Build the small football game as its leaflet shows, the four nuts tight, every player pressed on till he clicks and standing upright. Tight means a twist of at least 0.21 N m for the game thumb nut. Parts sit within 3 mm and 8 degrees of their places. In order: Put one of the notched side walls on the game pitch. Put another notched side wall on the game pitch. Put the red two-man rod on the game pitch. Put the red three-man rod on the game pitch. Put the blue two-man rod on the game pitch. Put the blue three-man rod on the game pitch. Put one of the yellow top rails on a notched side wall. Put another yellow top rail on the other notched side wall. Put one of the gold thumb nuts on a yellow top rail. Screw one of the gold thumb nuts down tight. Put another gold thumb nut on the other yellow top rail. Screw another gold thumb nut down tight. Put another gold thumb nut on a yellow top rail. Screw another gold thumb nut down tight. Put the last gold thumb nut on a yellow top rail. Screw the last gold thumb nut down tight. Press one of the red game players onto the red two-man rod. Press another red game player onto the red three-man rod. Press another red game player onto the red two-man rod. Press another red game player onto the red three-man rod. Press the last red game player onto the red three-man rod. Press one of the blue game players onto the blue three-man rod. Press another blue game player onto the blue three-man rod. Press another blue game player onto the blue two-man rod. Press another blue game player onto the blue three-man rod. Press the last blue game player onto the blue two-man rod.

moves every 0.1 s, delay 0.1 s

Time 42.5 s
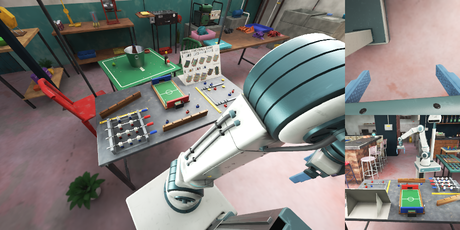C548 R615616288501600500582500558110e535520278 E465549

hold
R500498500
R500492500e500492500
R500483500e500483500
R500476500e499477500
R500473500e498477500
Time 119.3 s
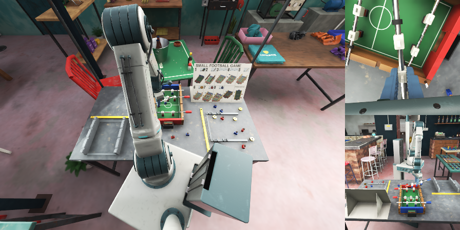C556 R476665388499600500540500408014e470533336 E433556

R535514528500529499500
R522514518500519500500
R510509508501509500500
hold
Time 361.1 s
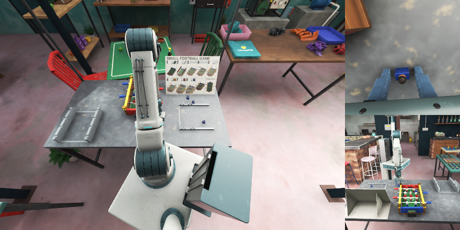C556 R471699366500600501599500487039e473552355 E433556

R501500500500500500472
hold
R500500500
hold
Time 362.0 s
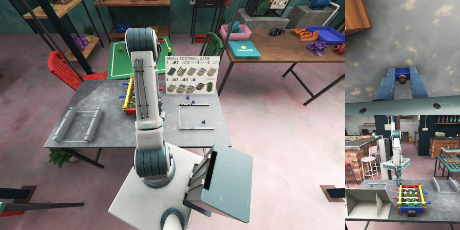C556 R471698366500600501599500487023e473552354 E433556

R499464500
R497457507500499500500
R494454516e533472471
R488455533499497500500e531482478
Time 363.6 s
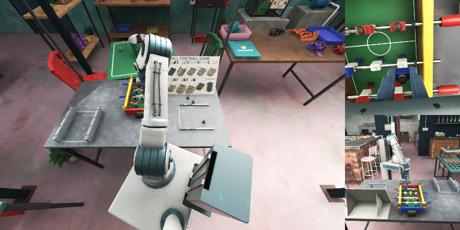C556 R449674421500600500600500503023e483560361 E433556

hold
R500500500
R500501500
R500504500500499500500
R499505499
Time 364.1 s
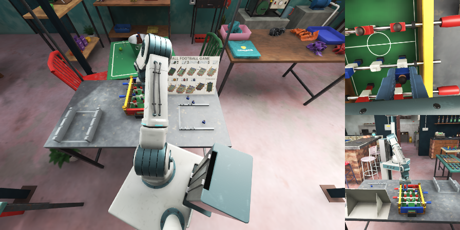C556 R449675421500600501600500503023e483560361 E433556

R499506499500499500500
R500505499
R500505500
R500504500
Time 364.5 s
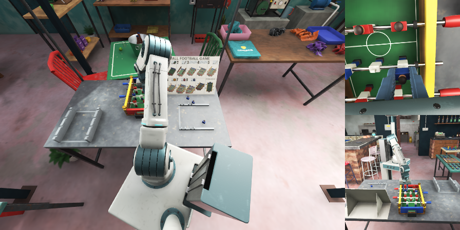C556 R449677420500600501600500504023e483561361 E433556

R500505500
R500506499
R500507500
R500506500
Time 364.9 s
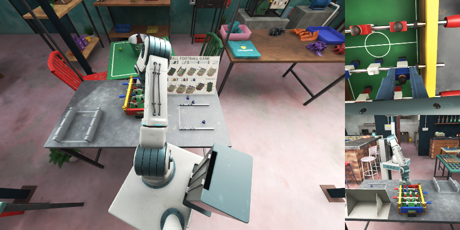C556 R449679420500600501600500504023e483562362 E433556

R500506500
hold
hold
R500503499500500500513
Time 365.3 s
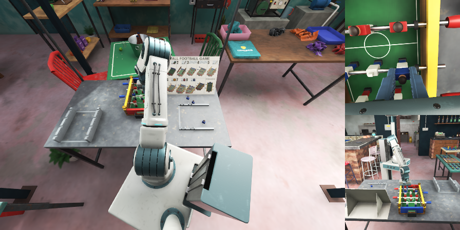C556 R449680421500600501600500504023e482563363 E433556

R500500499e504501500
R500492500
R501484500
R503473501
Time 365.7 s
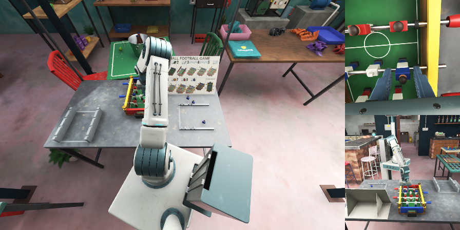C556 R449679420500600501600500504036e484563362 E433556

R508465501500502500500
R524462502500505500500
R539468502500508500500
R554480504499511500500
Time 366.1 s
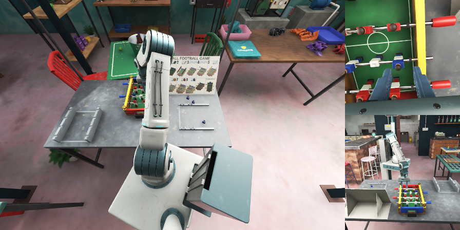C556 R453666421500600501600500501036e487555357 E433556

R562490505499512500504e531494491
R566497506499513500500e533499493
R566500506500513500500e531502495
R566506505500514500500e529506497
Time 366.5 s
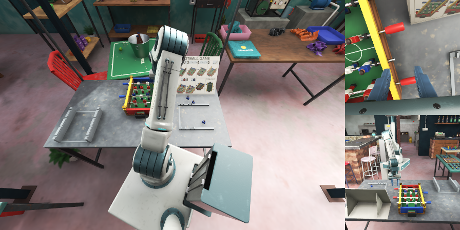C556 R477661423500600501599500485040e498552353 E433556

R566513505500514500500e529511499
R566525505500514500500e529520504
R565535506500513499500e529528507
R563541506500512499500
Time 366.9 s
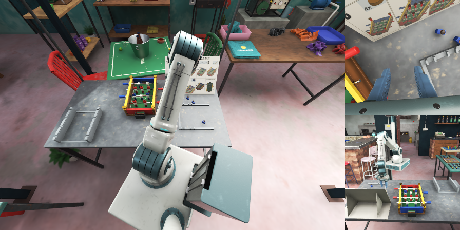C556 R503666425500600500594500466040e510556353 E433556

R559540505500512500500
R545531503501509500500
R529521502501506499500
R513509502
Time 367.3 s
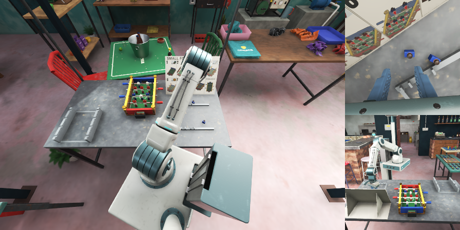C556 R527682427500600500588500452040e520570356 E433556

R504503501500501500500
hold
hold
R499500500
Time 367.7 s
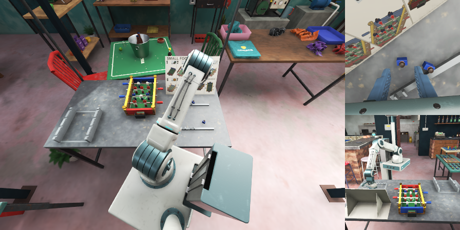C556 R530684427500600500586500450040e522572357 E433556

hold
R500502500
R499515500
R499529500
